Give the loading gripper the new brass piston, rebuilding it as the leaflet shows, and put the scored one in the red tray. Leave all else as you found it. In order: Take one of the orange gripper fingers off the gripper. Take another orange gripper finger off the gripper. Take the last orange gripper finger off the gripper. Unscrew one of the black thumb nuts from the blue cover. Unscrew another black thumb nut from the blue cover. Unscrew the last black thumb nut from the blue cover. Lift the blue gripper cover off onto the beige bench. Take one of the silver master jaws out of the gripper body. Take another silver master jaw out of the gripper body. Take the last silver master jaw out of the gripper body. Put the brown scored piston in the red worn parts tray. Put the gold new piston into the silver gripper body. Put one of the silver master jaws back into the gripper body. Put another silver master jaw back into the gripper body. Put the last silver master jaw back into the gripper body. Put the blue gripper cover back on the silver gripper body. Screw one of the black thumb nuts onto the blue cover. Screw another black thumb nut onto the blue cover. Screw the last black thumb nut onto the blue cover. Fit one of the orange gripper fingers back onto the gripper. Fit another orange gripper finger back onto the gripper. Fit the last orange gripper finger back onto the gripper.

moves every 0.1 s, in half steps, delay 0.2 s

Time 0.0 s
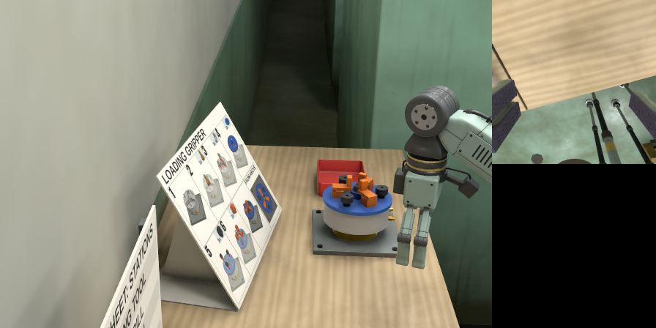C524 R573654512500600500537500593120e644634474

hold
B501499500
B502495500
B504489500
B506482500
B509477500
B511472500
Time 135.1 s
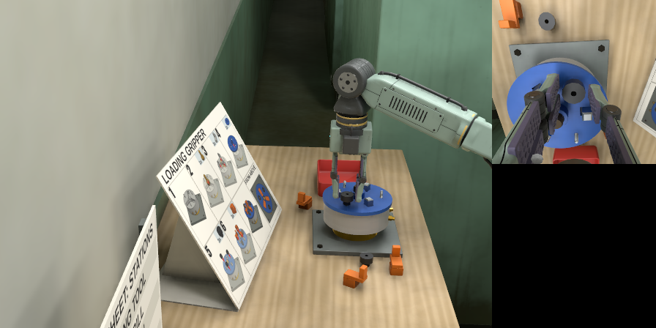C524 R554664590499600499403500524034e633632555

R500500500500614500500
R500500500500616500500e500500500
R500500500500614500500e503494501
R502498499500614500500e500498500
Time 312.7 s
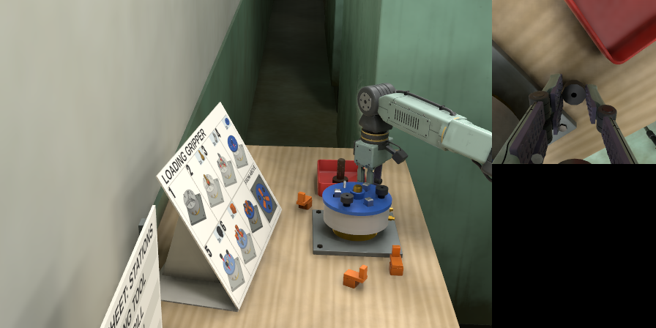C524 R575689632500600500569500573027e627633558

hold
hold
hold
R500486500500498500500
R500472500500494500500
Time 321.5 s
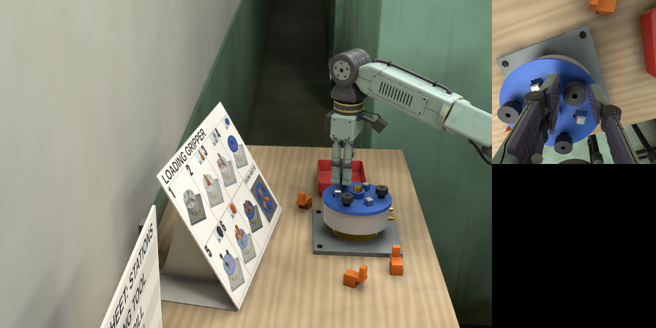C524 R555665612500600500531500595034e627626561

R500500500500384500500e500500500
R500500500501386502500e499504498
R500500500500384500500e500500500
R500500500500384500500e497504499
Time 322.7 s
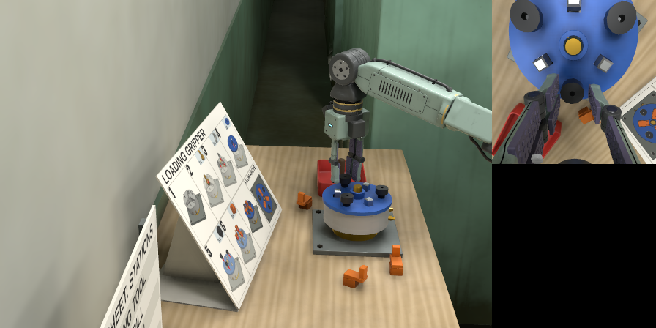C524 R555665612500600500410500456034e627624562

R500500500500500500482
hold
R500500500
hold
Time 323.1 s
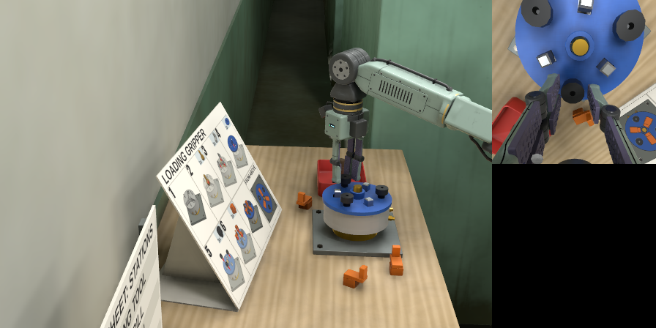C524 R556665612500600500417500445033e627624562

hold
hold
R497500499501508502500
R497500499501546502500
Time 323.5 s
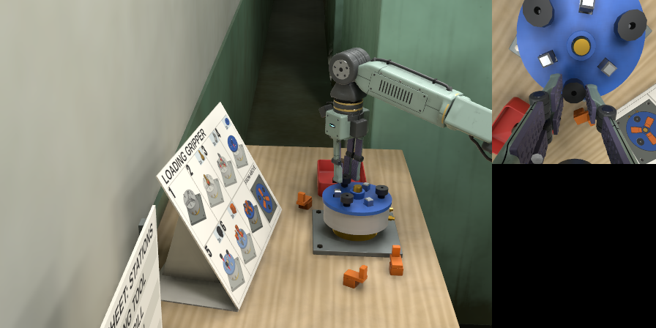C524 R556664612501600500417501445027e627624562

R497500499500588500500
R497500499500608500500e486532494
R497500499500614500500
R497500499500618500500e491514499
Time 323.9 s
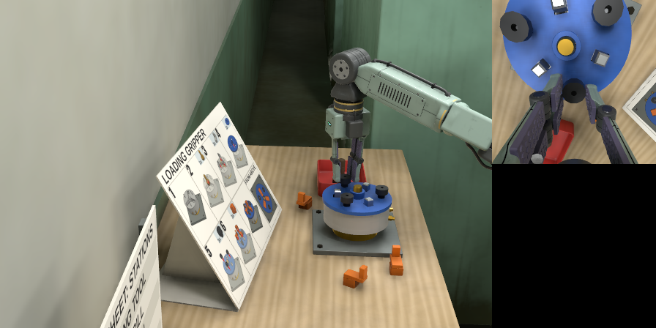C524 R556664612501600500402500482026e626628561

R495500497500618500500e499504498
R495500497500618500500e499504498
R495500497500614500500e500500500
R496500499500618500500e498502501
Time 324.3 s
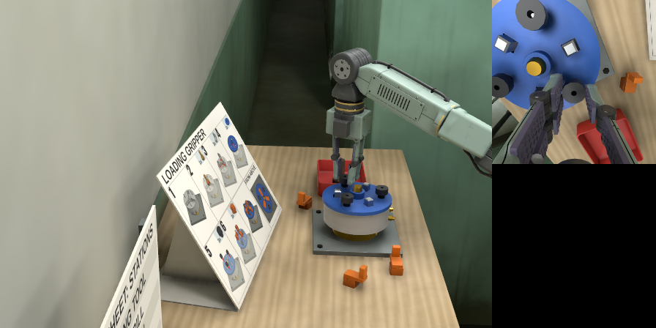C524 R556665612500600500420500559026e624631561

R496500499500618500500e503494501
R494500500500618500500e500502500
R494500500501616502500e502498499
R494500500503616501500e500500500
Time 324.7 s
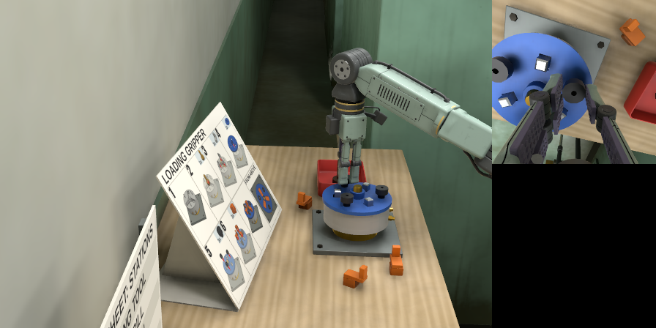C524 R556665612500600500489500599026e624631560

R494500500503618501500e497506499
R494500500502618499500e500500500
R494500502502618499500e499506498
R494500502503618501500e501494502
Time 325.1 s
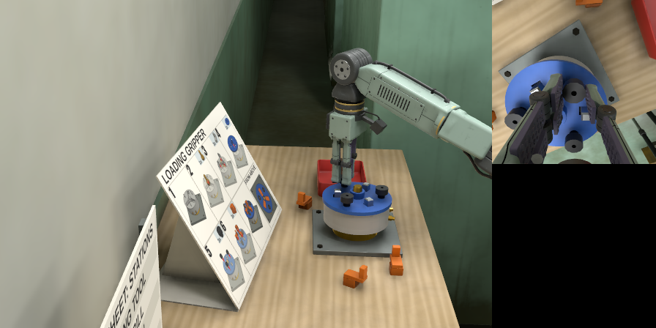C524 R556665612500600500565500576026e624632560

R496500501503616501500e498502501
R496500501502616499500e500500500
R496500501502618499500e498502501
R496500501502618499500e496504501
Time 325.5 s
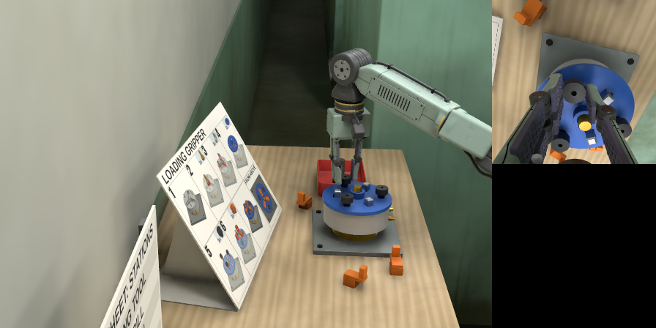C524 R556665612500600500600500504026e624631560

R496500501502616499500e499498503
R496500501500620500500e496504501
R498500501500620500500e501494502
R498500501500616500500e498502501
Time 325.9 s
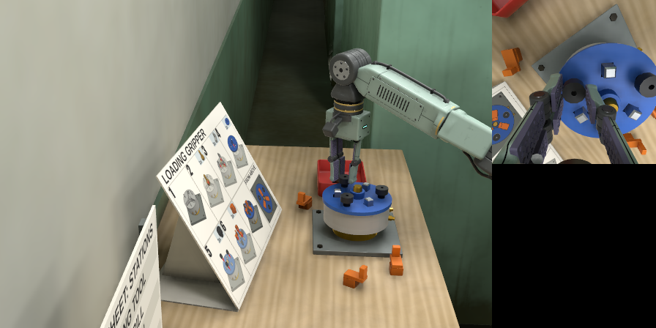C524 R556665612501600500578500438026e624632560

R498500501500618500500e502498499
R498500501502616499500e498500501
R498500501502610499500e496506499
R498500501500570500500
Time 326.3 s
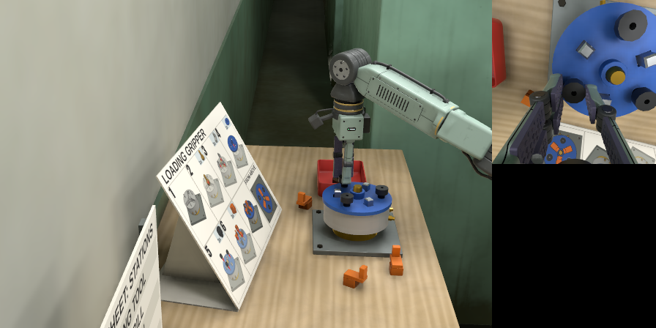C524 R556665612500600500507500400026e624632561

hold
hold
hold
R497500499500500500515
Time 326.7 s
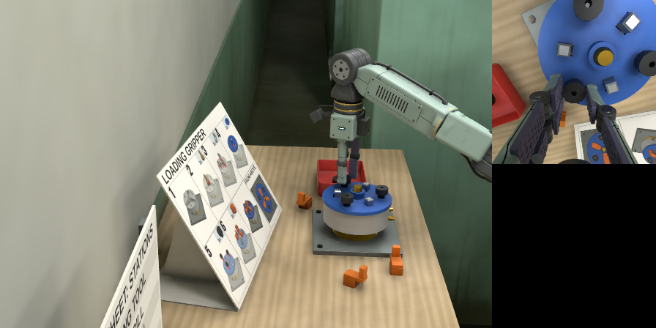C524 R556665612500600500456500410026e623633560

R497500499500500500508
hold
hold
R500500500500476500500
R500500500500432500500e511482501
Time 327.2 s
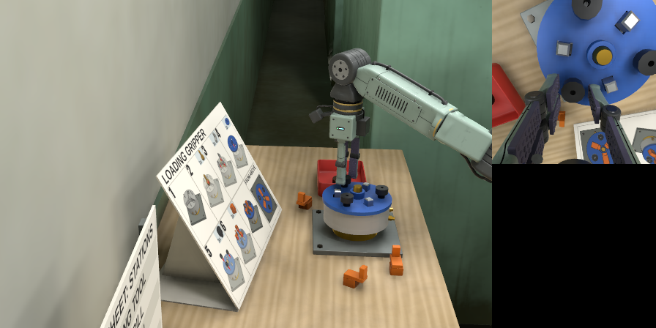C524 R555665612500600500456500410034e623633561

R500500500500398500500e518468503
R502500499500386500500
R500500500500384500500e519462507
R500500500501382502500e511480503
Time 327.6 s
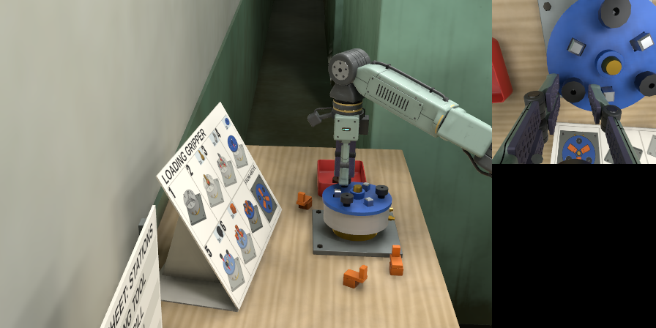C524 R555665612501600500494500400034e625630561

R500498500499386503500
R500500500500386500500e497506499
R500500500500384500500
R500500500500382500500e497508497
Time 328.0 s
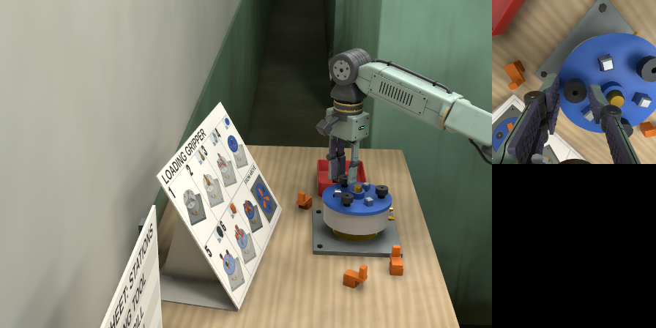C524 R556665612500600500562500422034e627625562

R500500500500384500500
R500500500500386500500e497506499
R500500500500384500500
R500500500500386500500e500500500
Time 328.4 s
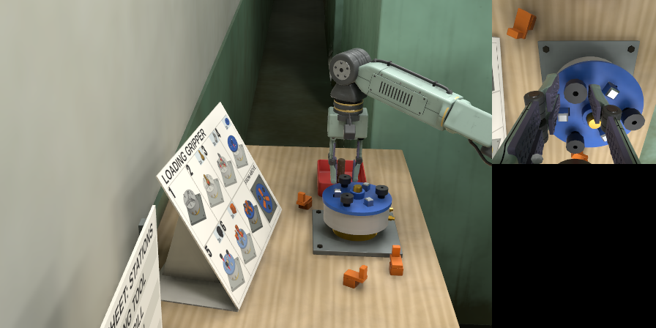C524 R555665612500600501600500502034e627626561

R500500500498382501500e500500500
R500500500498386501500e498502501
R500500500500384500500e500502500
R500500500500384500500e500500500
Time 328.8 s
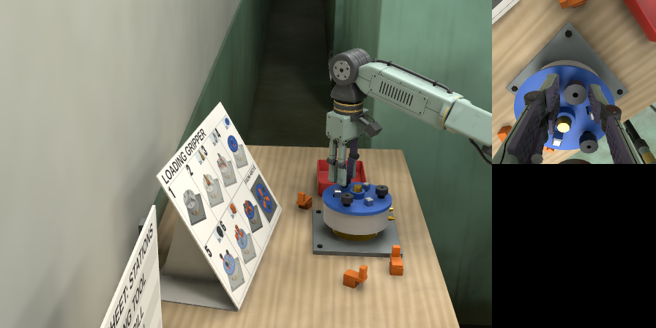C524 R556665612500600500574500567034e627625561

R500500500500384500500e499502498
R500500500500386500500e499502498
R500500500500386500500e499504498
R500500500498384501500
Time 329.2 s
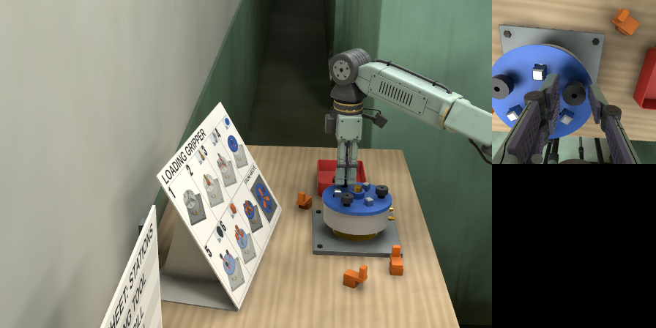C524 R555665612500600500500500600034e627625561

R500500500498384501500e500500500
R500500500501384502500
R500500500501384502500e497510497
R500500500500386500500
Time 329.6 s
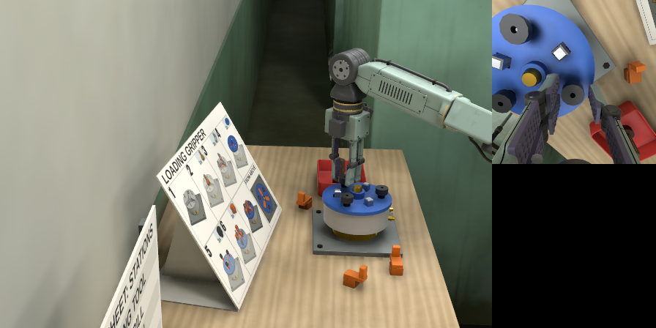C524 R556665612500600499421501561034e627625562

R501500502500386500500e501498502
R500500500500384500500e503492503
R500500500500408500500
R499500498500452500500
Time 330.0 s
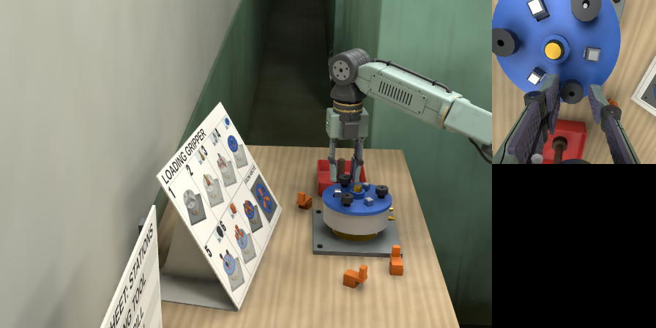C524 R556665612500600500401500483034e627625562

hold
hold
R500500500500502500482
hold
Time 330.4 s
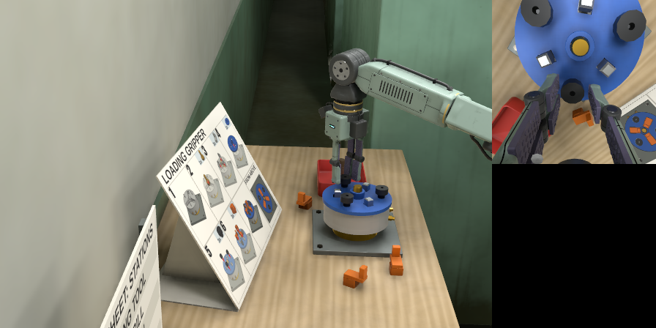C524 R556665612500600500417500444034e628624562

hold
hold
hold
hold
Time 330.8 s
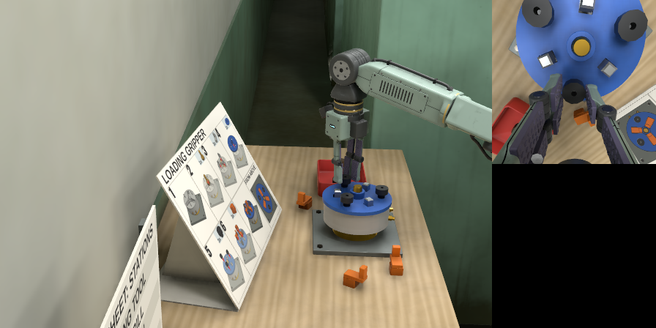C524 R556665612501600500417501445027e628624562

hold
hold
R497500499500524500500
R497500499500568500500
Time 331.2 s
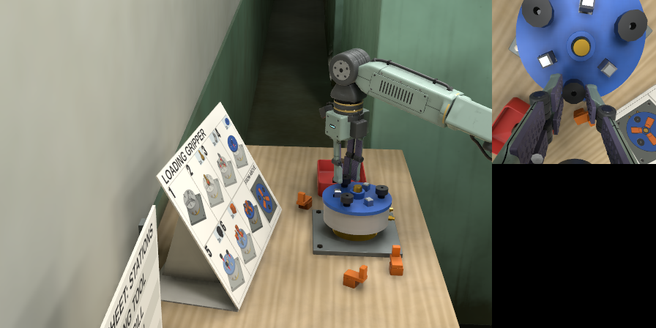C524 R556665612501600500417501445026e628624562

R497500499500600500500
R497500499500614500500e484534495
R497500499500618500500e488528495
R497500499500618500500e497506499
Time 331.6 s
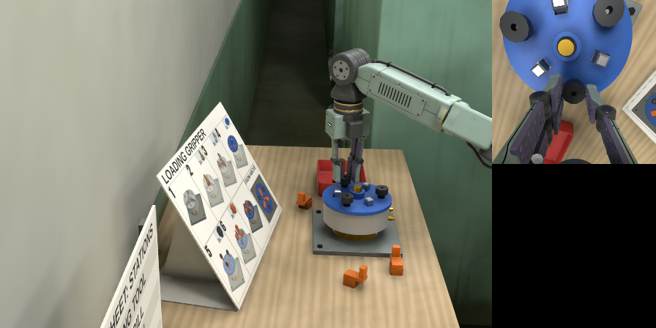C524 R556665612501600500402501481026e625628561

R496500499500614500500e499506498
R496500499500618500500e503494501
R496500499500618500500e500500500
R496500499500616500500e500500500
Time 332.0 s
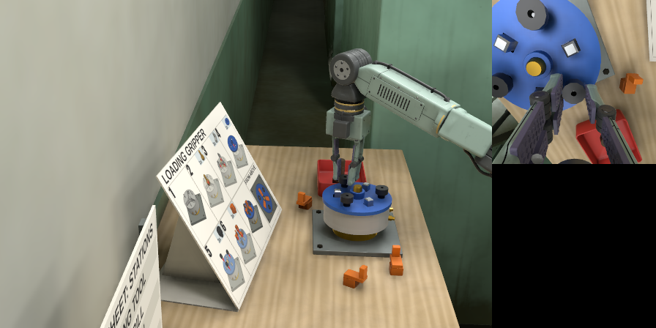C524 R556665612500600500414500551026e624631561

R496500499500616500500e500500500
R496500499500616500500e497506499
R496500499502618499500e502498499
R496500499502616499500e498504501
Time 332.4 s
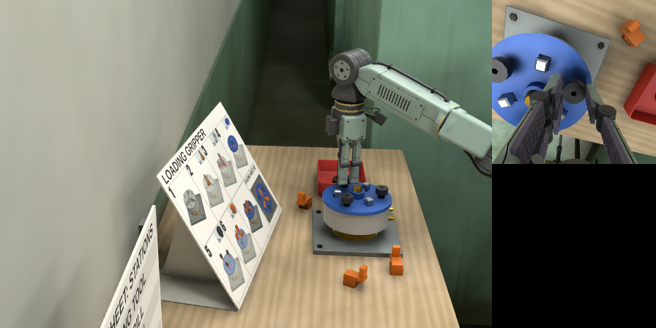C524 R556665612500600500488500599026e624631560

R496500499503616501500e502498499
R496500499503616501500e498500501
R496500501502620499500e500500500
R496500501502616499500e498502501
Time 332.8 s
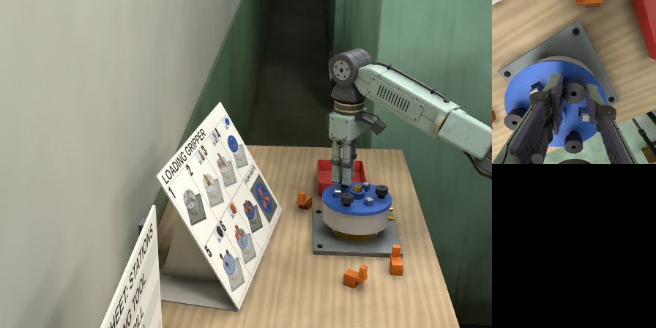C524 R556665612500600500565500576026e624631560

R496500501502618499500e496504501
R496500501502618499500e499498503
R496500501502616499500e494504502
R496500501500618500500e499496503
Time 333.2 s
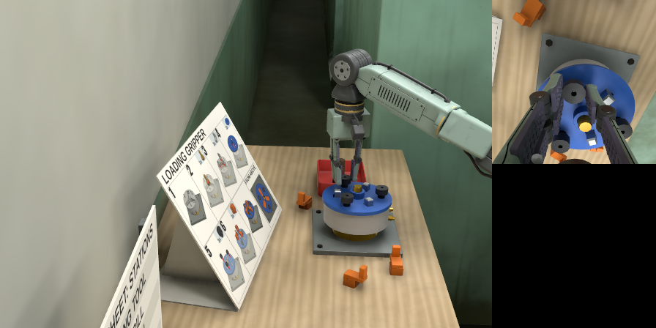C524 R556665612500600500600500503026e624632560

R496500501500618500500e496502501
R496500501500616500500e497500503
R496500501500620500500e499496503
R496500501500618500500e494506502
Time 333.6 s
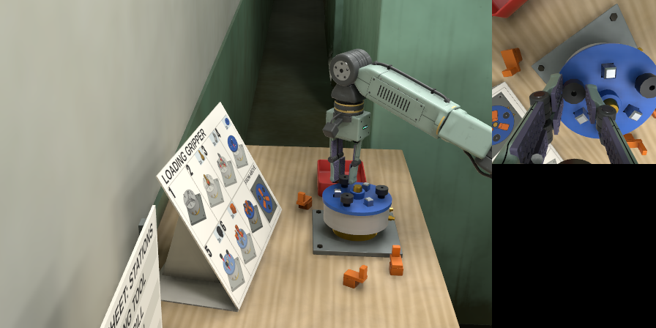C524 R556665612500600500571500430026e624632560

R498500501500616500500e496502501
R498500501500618500500e496502501
R498500501500594500500
R498500501500548500500
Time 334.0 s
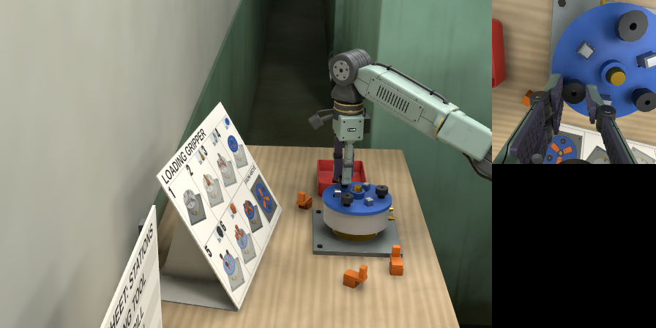C524 R556665612500600500507500400026e624632560

hold
hold
R497500499500502500514
R497500499500502500508
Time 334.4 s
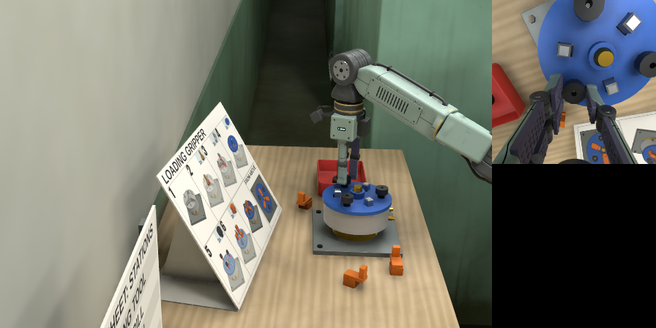C524 R556665612500600500456500410026e623634560

R498500501
hold
R500500500500492500500e503492501
R500500500500454500500e509482501
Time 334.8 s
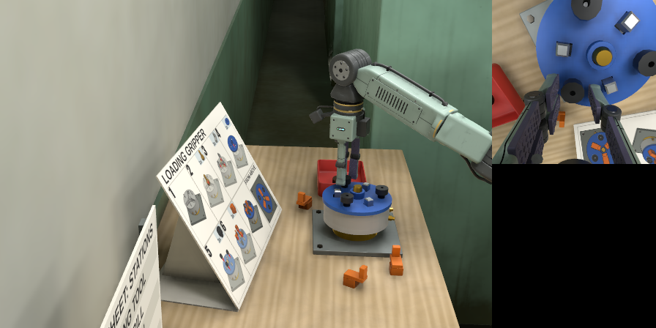C524 R556665612500600500455500411034e623634560

R500500500500412500500e514470504
R500500500500390500500
R500500500500386500500e516466505
R500500500500386500500e511478503
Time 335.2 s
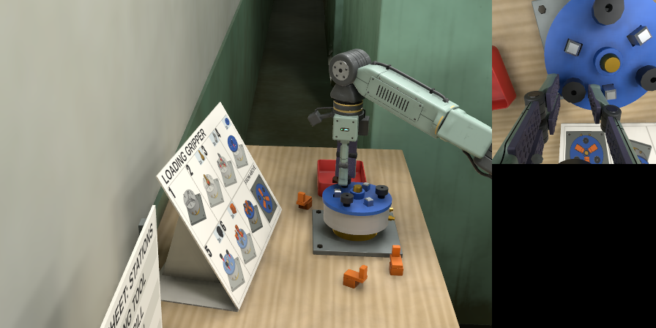C524 R556665612500600500485500401034e624630561

R500498500500386500500
R500500500501384502500e504494501
R499500498498384501500e501504497
R500500500500386500500
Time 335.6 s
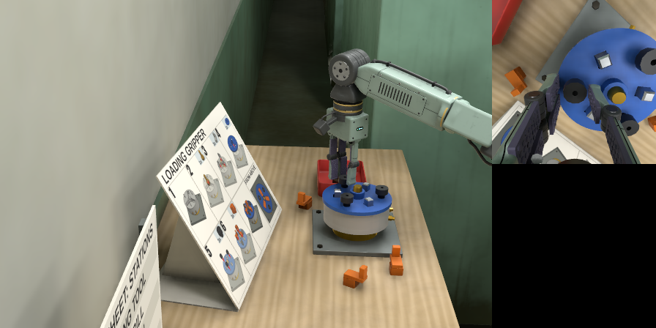C524 R556665612501600500562500421034e627625562

R500500500500382500500e499504498
R500500500498382501500
R500500500498384501500e497506499
R500500500500384500500
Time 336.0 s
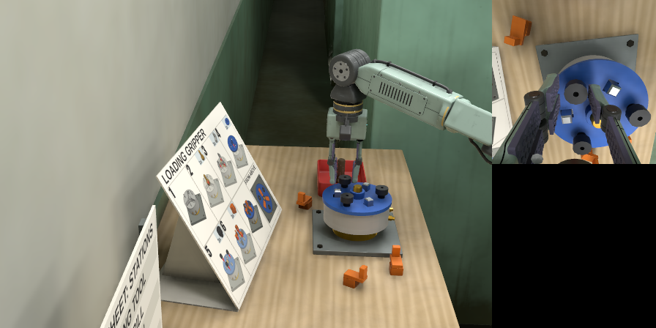C524 R556665612500600501600500492034e627625561

R500500500501386502500e499508496
R500498500500384500500
R500500500500384500500e498502501
R500500500500386500500
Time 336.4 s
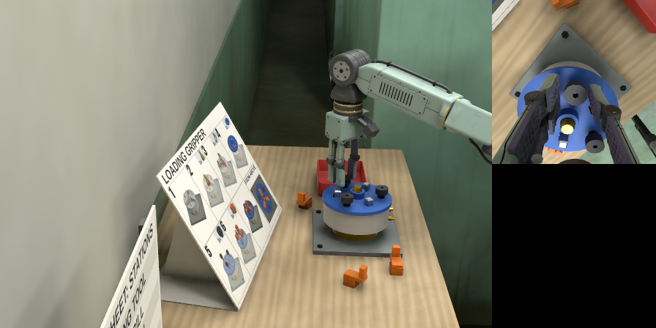C524 R555665612500600500580500560034e627626561

R500500500500386500500e497506499
R500500500500384500500
R500502500500386500500e497506499
R500500500498384501500
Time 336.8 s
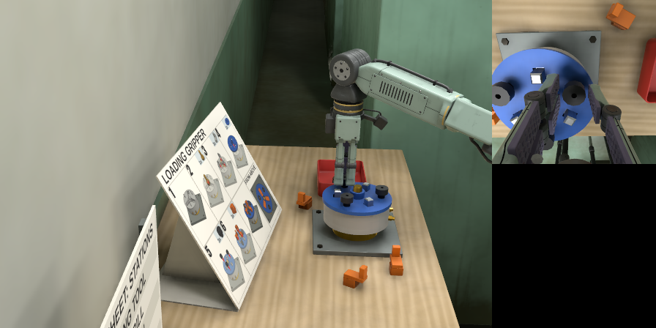C524 R556665612500600500500500600034e627625561

R500500500498386501500e500502500
R500500500500384500500e500500500
R500500500501386502500e499508496
R500500500500386500500e500500500
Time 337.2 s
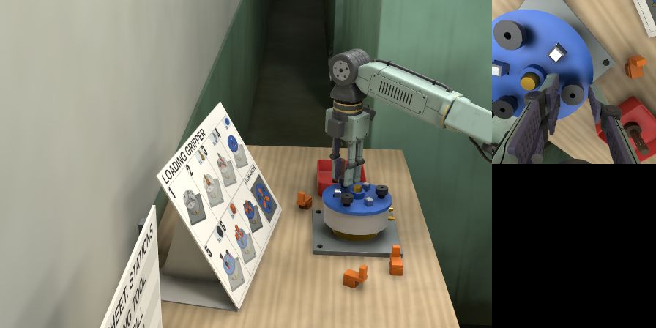C524 R556665612500600499427501568034e627625562

R500500500500384500500e500498500
R500500500500386500500e500498500
R500500500498394501500e500502500
R500500500498428501500
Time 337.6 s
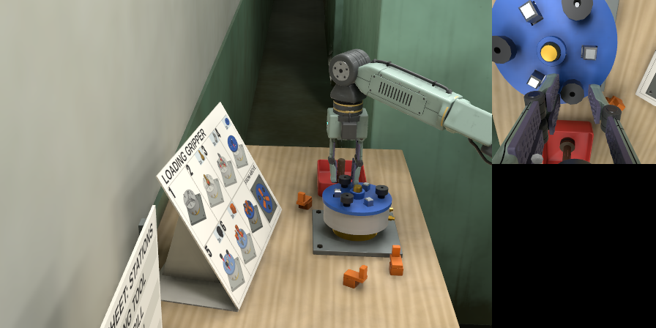C524 R556665612500600500400500492034e627625562

hold
hold
R500500500500500500483
hold
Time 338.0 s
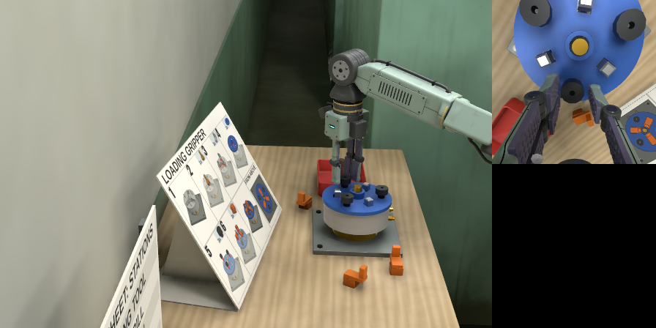C524 R555665612500600499417500445034e627625562

hold
hold
hold
hold
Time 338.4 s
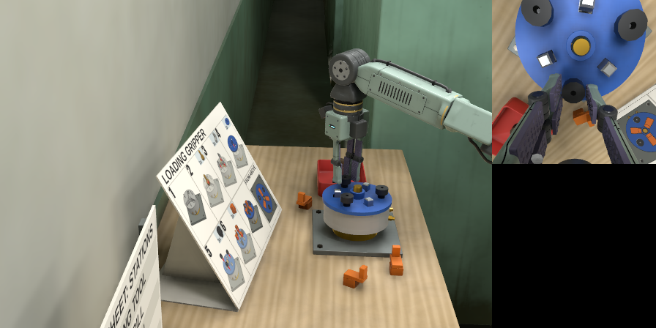C524 R556665612501600499417500444027e627625562

hold
hold
R497500499501508502500
R497500499500546500500
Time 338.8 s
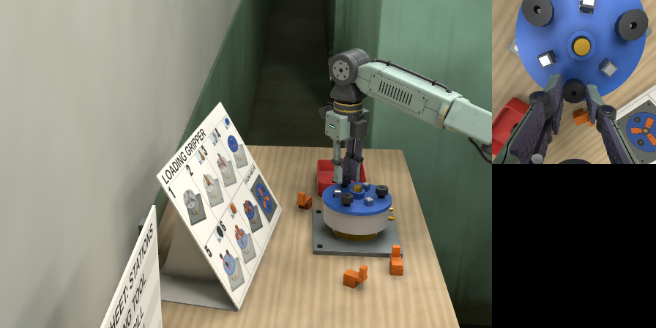C524 R556665612501600499417500444026e627625562

R497500499500588500500
R497500497502610499500
R497500497502616499500e492518496
R497500497500618500500e499502498
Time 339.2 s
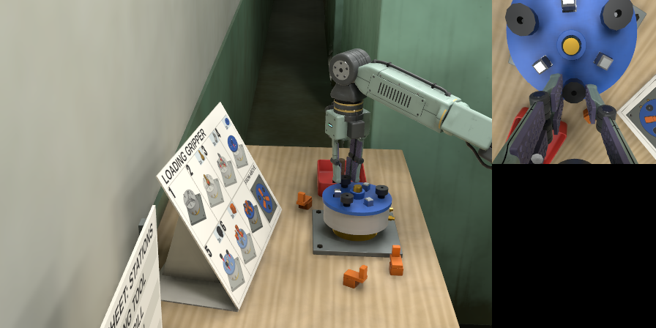C524 R556665612500600499404500472026e625628561

R495500497500618500500e500500500
R495500497500618500500e500500500
R495500497500618500500e498504501
R495500497501618502500e503494501
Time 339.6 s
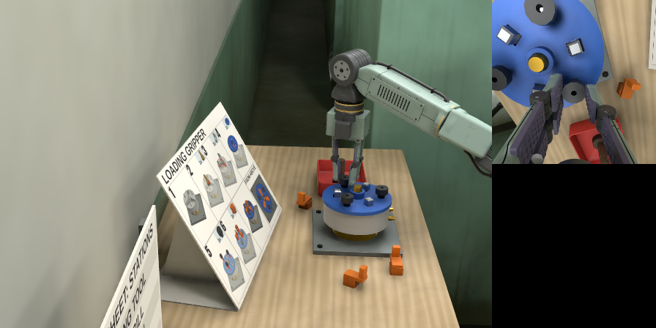C524 R556665612500600500414500551026e624631560

R493500498501618502500e500502500
R494500500501618502500e502498499
R494500500501614502500e500500500
R494500500501616502500e499504498
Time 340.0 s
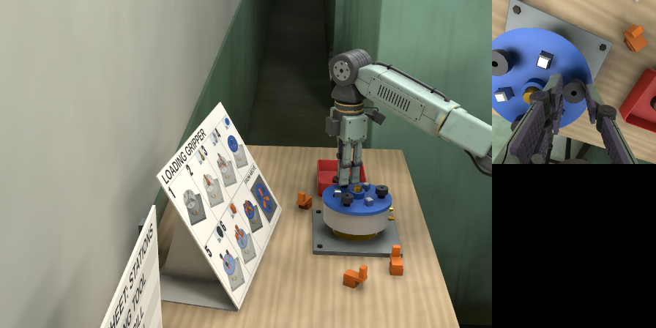C524 R556665612501600500470500595026e624631560

R494500500503616501500e500500500
R494500500503618501500e497506499
R494500502503618501500e502498499
R494500502502616499500e498502501
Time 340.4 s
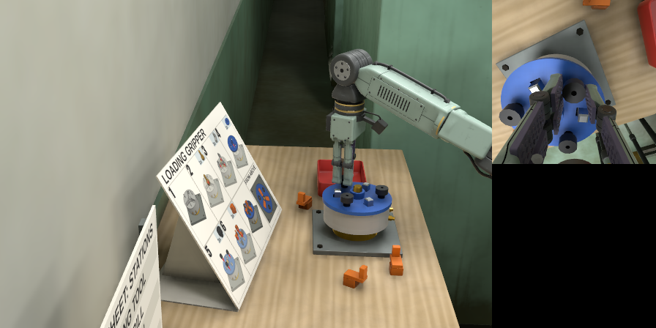C524 R556665612500600500557500582026e624631560

R494500502502618499500e499498503
R494500502502616499500e498502501
R496500501502618499500e496502501
R497500503502618499500e498500501
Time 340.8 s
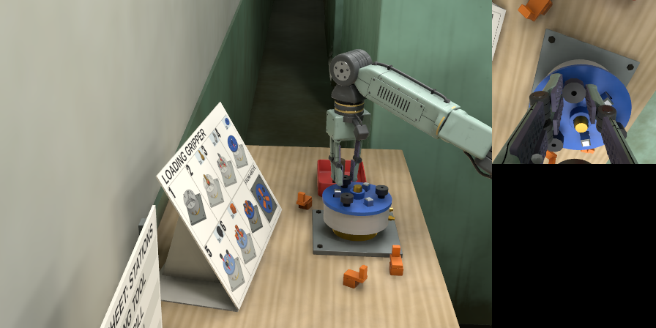C524 R556665612500600500597500524026e624631560

R497500503502618499500e494504502
R497500503502618499500e501496502
R499500503502618499500e498502501
R498500501500618500500e500500500
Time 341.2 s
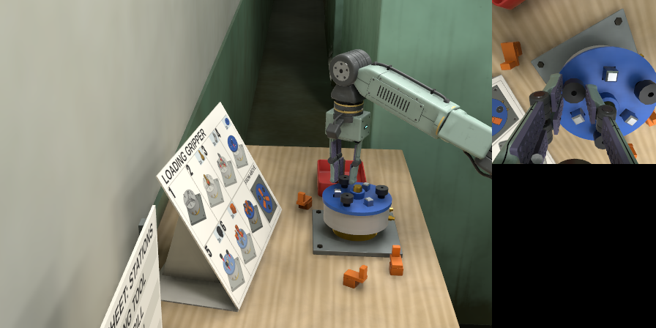C524 R556665612500600500578500437026e624632560

R498500501502618499500e498500501
R498500501502616499500e494510500
R498500501502608499500
R498500501502570499500e491520499
